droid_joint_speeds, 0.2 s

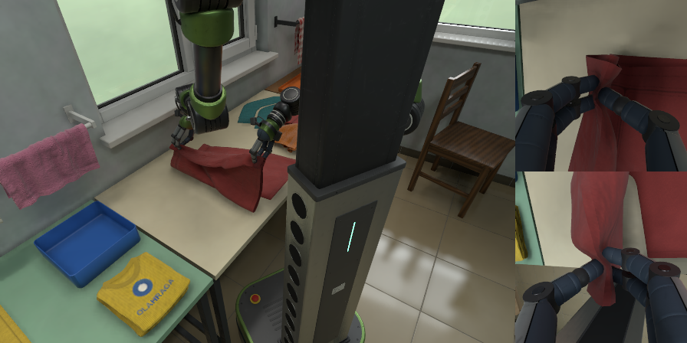R joints -32 -23 112 64 -77 83, 249 60 344, 1 45 -89, 44 -81 -40, 0, tips 0 -5 141, 12 10 145, -12 10 145. L joints -4 17 66 5 -67 114, 591 250 266, -1 52 -85, 42 -77 -48, 0, tips 0 5 141, 12 -10 145, -12 -10 145. Torso joints 789. Base. Camera -538 422 979, 71 -33 -62, -44 -90 -3

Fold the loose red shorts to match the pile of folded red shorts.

[0.58, 0.03, -0.12, 0.22, -0.51, -0.30, 1.00, 0.000, 0.000, 0.000, 0.000, 0.000, 0.000, 0.000, 0.000, 0.000, -0.17, 0.21, -0.34, -0.23, 0.01, 0.21, 1.00, 0.000, 0.000, 0.000, 0.000, 0.000, 0.000, 0.000, 0.000, 0.000, 0.000, 0.000, 0.000, 0.00]
